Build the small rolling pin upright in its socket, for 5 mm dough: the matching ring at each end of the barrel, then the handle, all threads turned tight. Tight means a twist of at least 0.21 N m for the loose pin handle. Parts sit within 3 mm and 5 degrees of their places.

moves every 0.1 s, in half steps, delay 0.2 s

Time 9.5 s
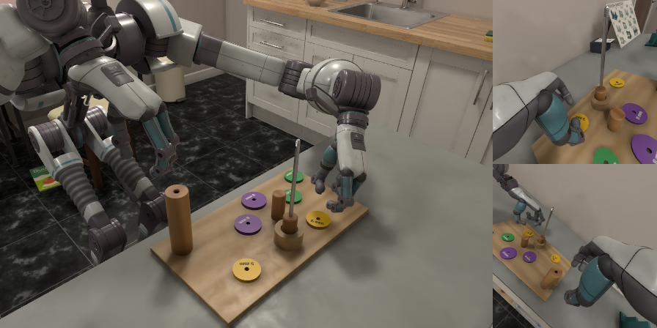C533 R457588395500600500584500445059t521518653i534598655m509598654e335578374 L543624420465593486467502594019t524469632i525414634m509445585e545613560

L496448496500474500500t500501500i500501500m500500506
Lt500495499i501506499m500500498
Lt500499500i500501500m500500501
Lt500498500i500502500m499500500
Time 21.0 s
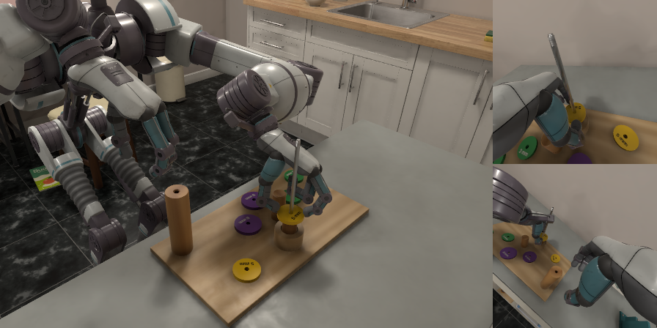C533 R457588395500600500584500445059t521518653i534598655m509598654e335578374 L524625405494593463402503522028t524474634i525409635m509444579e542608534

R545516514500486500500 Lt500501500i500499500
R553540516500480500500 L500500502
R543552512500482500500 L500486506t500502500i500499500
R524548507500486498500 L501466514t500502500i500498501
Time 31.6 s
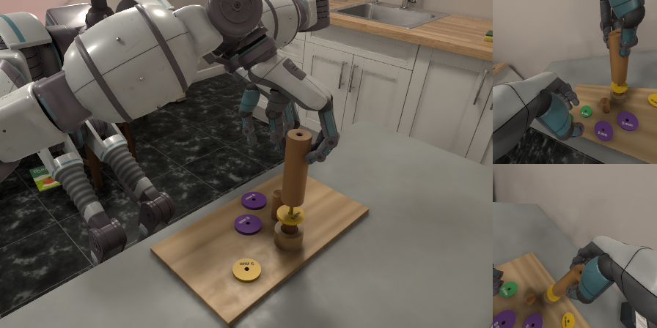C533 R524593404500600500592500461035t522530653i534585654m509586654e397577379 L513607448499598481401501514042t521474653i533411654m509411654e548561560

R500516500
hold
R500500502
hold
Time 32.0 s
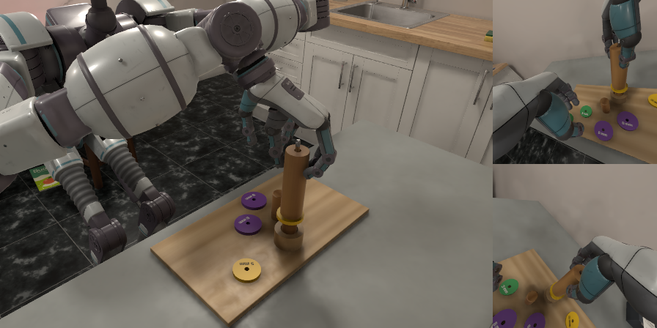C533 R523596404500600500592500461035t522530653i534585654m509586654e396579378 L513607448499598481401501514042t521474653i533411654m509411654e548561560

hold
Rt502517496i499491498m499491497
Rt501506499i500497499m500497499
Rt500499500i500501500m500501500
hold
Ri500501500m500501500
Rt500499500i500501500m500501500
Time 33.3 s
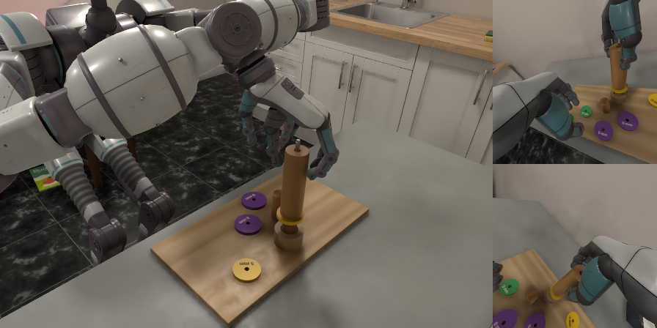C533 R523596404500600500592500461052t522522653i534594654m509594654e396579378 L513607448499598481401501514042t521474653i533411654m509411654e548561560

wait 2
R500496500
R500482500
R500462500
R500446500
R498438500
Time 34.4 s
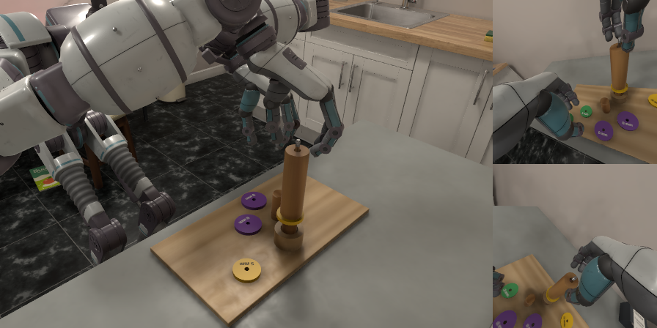C533 R523580403501600502592500461052t521521653i534594654m509595654e397571379 L513607448499598481401501514042t521474653i533411654m509411654e548561560

R442516458516500491500
R438548455520500491500
R444574458522500491500
R455586466522500489500
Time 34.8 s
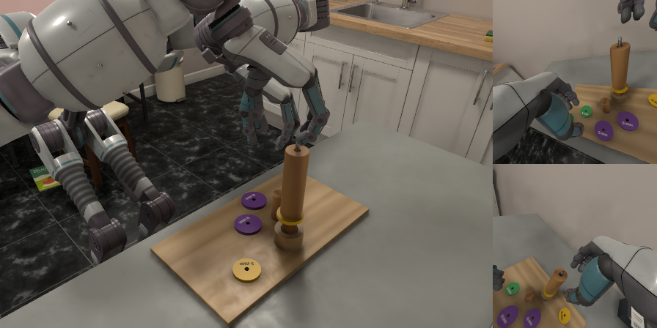C533 R511580395507599514592499461052t521521653i534594654m509595654e382578374 L513607448499598481401501514042t521474653i533411654m509411654e548561560

R467594473522500489500e422570493
R477592481520500491500e436562499
R486578489514500493500e456550502
R492562494510500496500e468534501
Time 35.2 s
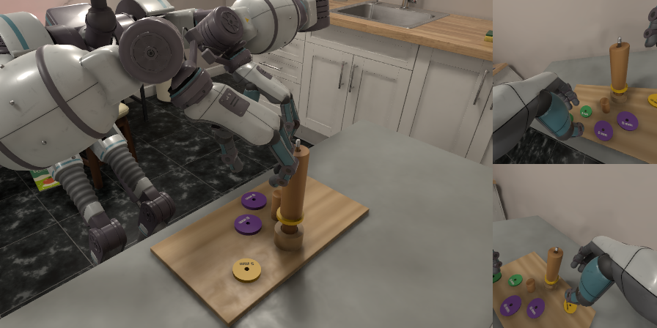C533 R503598390515595528592497460052t521521653i534594654m509595654e366592373 L513606448499598481401501514042t521474653i533411654m509411654e548561560

R498538498506500498500e480518501
R500524500504500500500e494516502
R500512500502500500500e500512502
R500508500e498504500
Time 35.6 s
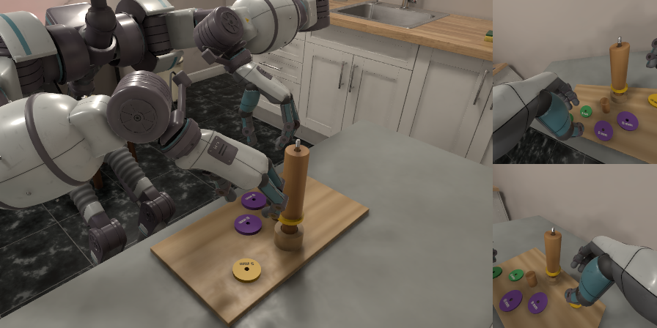C533 R502608390517593533592498460052t521521653i534594654m509595654e361598373 L513607448499598481401501514042t521474653i533411654m509411654e548561560

hold
hold
hold
Rt500499501i500502501m500499500
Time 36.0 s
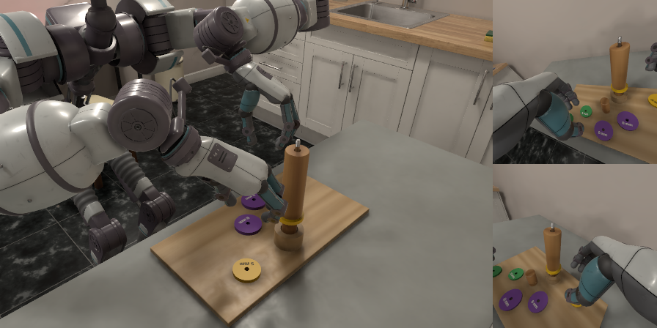C533 R502609390517593533592498460052t521521653i534594654m509595654e361598373 L513607448499598481401501514042t521474653i533411654m509411654e548561560

Rt500492502i498511502m499489496
Rt500480502i495519502m498470475
Rt500472499i491529498m499462451
Rt500476498i493524497m501474452
Rt500483497i493515496m501491467
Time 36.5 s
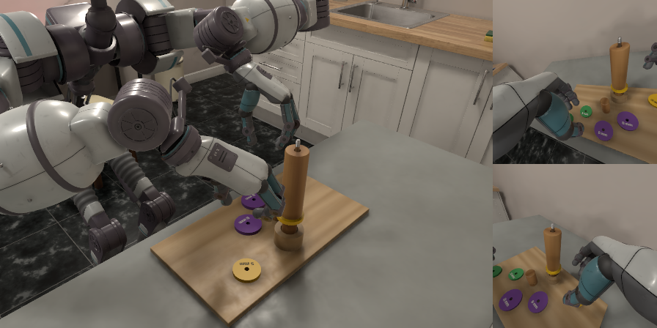C533 R502609390517593533592498460066t521503655i529615656m507563628e361598373 L513607448499598481401501514042t521474653i533411654m509411654e548561560

Rt500492498m501498489
Rm500500493
hold
hold
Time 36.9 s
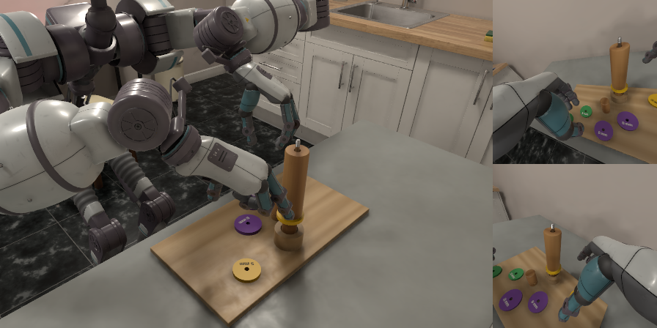C533 R502609390517593533592498460085t521486652i522630653m508554595e361598373 L513607448499598481401501514042t521474653i533411654m509411654e548561560

hold
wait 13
R500494492t500503501i499489502
R499492484t500507501i499486502
R499512478t500510501i500485501
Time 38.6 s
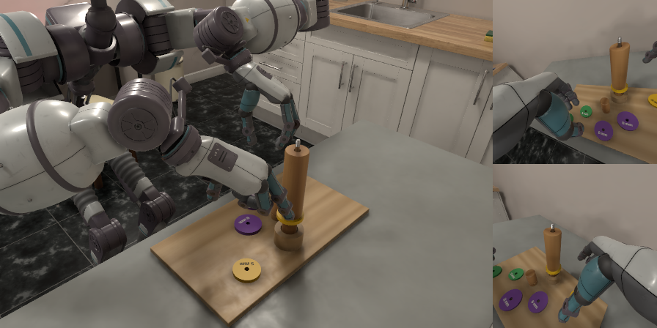C533 R502608388517593533592498460081t521487652i521623654m508554593e361598373 L513607448499598481401501514042t521474653i533411654m509411654e548561560

R497540474t500511500i500488500
R497564476t500510500i500489500
R499576482t500510500i500490496
R500582490t500510500i501490490
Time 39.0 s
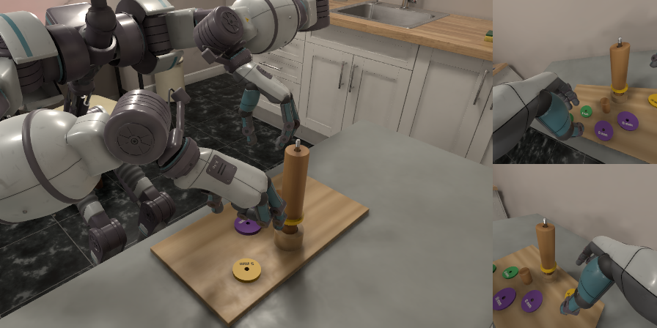C533 R502615384517593533592498460061t522500653i521608654m508554593e359601373 L513607448499598481401501514042t521474653i533411654m509411654e548561560

R500580494t500510499i502490485
R500566496t500510494i501496492
R500550498t502512486i502496492
R500534500t502511486i500501500
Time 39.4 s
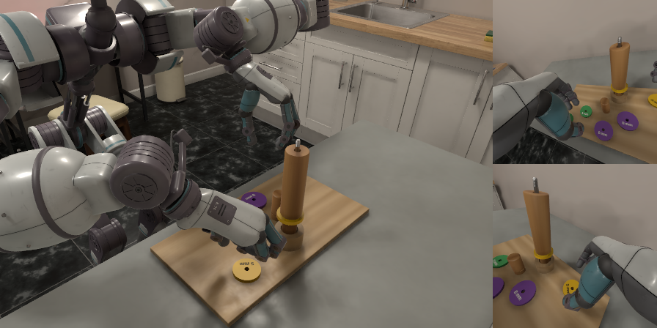C533 R502633383517593533592498460040t522515650i523595641m508554593e357608375 L513607448499598481401501514042t521474653i533411654m509411654e548561560

R500522500t500508499i501494496m500500499
R500512500t499497503i500499498m501500500
R500508500t500500494m500500501
Rt500502496i500499501m500500499
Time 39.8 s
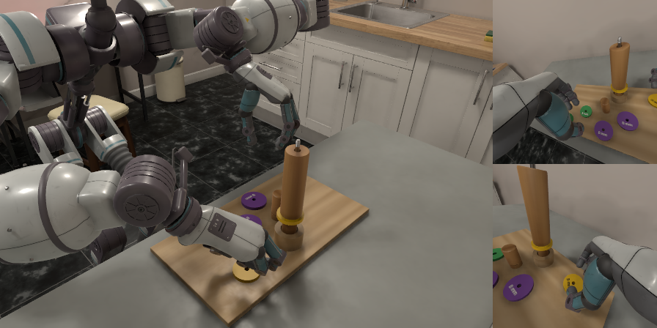C533 R502637382517593533592498460030t523523644i524591637m508554592e356611375 L513607448499598481401501514042t521474653i533411654m509411654e548561560

Rt500499497i500501499m499500500
Rt501500496i500501499
Rt500503498i500498499m500500499
R500502500t501500497i500501500m501500500
R498516500t500500498
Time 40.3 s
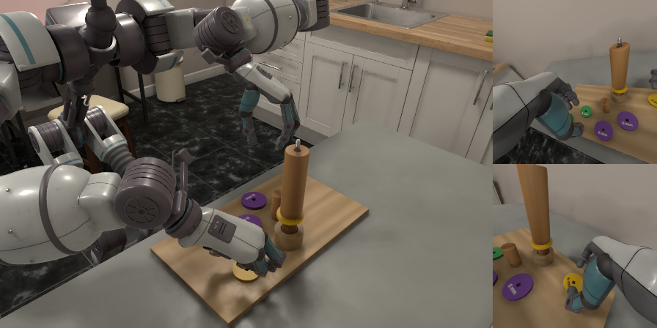C533 R502637383517593533592498460030t524523636i524592636m508554592e356611375 L513607448499598481401501514042t521474653i533411654m509411654e548561560

R498532502m500500501e492506502
R498534502
R500524500
R500514500
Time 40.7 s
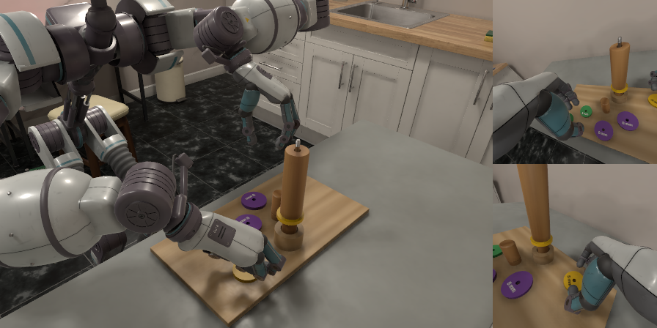C533 R501642383517593533592498460030t524523634i524593636m508554593e355612376 L513607448499598481401501514042t521474653i533411654m509411654e548561560

R500508500
hold
hold
hold
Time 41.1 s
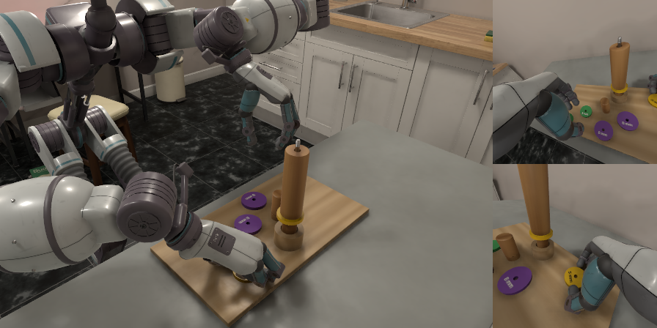C533 R501645383517593533592498460030t524523634i524593636m508554593e354613376 L513607448499598481401501514042t521474653i533411654m509411654e548561560

R500502500t500503499i500496499
R500504500t501505499i501495499
Rt500501500i500501500
Rt500502500i500497499m500500499
Rm500500497
Rm500500496
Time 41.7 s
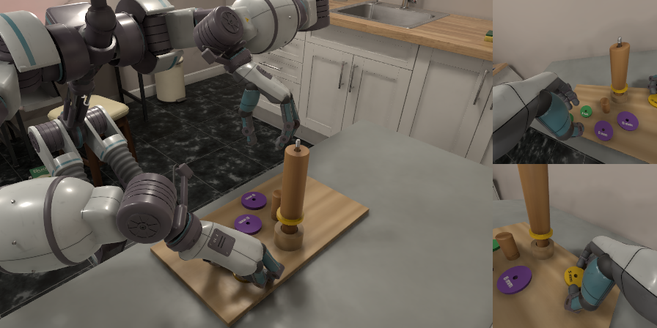C533 R501645383517593533592498460028t524525634i524593636m508554593e354613376 L513607448499598481401501514042t521474653i533411654m509411654e548561560

Rt500504499i500496499m500500496
hold
hold
hold
R502500500
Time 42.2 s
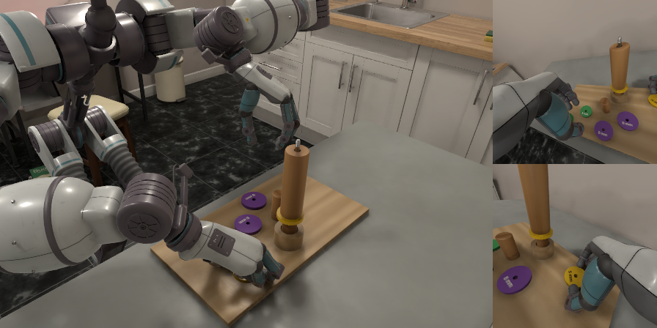C533 R501645383517593533592498460028t524525634i524592635m508554588e354613376 L513607448499598481401501514042t521474653i533411654m509411654e548561560

R500498500
R500496500
R500496500
R500488500t501505499i501495499m500500499
R500472500
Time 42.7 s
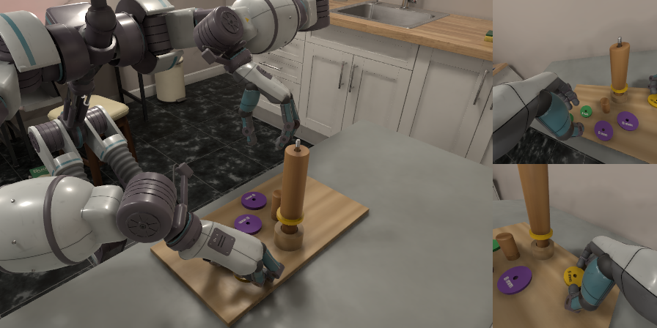C533 R501644383517593533592498460027t524526634i525591635m508554588e355613376 L513607448499598481401501514042t521474653i533411654m509411654e548561560

R500452500t500506498i501494498m500500498
R502426502
R502404504t500507498i501493498m500500497
R504392506
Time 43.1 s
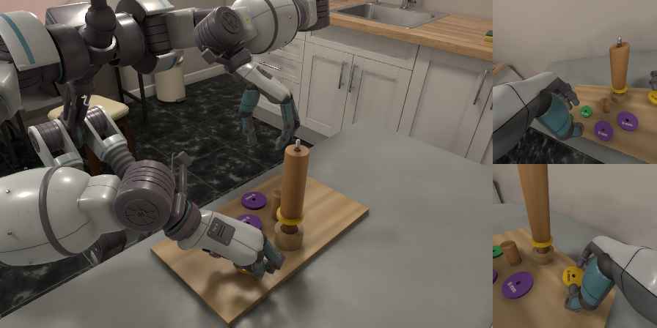C533 R501635383517593533592497460026t524526634i525591635m508555586e356609375 L513607448499598481401501514042t521474653i533411654m509411654e548561560

R506390506t500508498i501492498m500500497
R508392510e526448491
R513392513t500510497i501491497m500501498
R519392517
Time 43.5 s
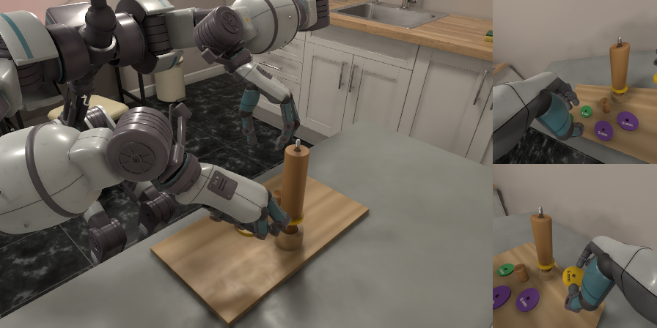C533 R503611384517593533592497460026t524526634i525591635m508555583e361600373 L513607448499598481401501514042t521474653i533411654m509411654e548561560

R523394523t501511497i501489497m500501498
R531400531
R540408538
R552424550i502488496m500500498
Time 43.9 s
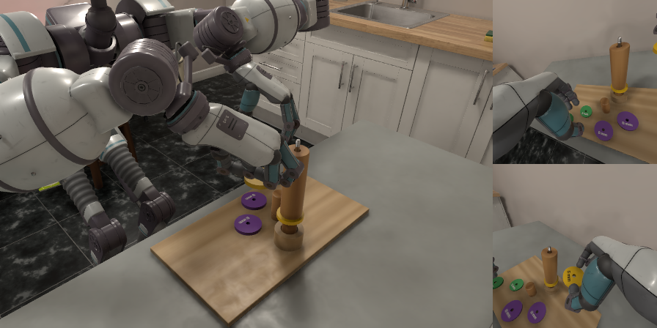C533 R509586390517593533592498460027t524526634i524591636m508556581e371589373 L513607448499598481401501514042t521474653i533411654m509411654e548561560

R561444557
R558476556
R546504544
R527518527
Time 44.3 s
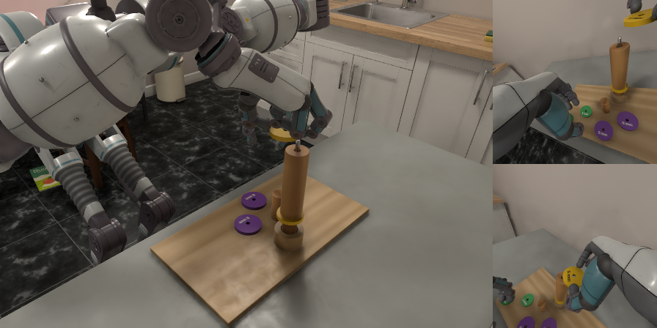C533 R521577401516593533592498460027t524526634i525591636m508556579e386582375 L513607448499598481401501514042t521474653i533411654m509411654e548561560

R510520510
R500514502
R498508500
R500504500
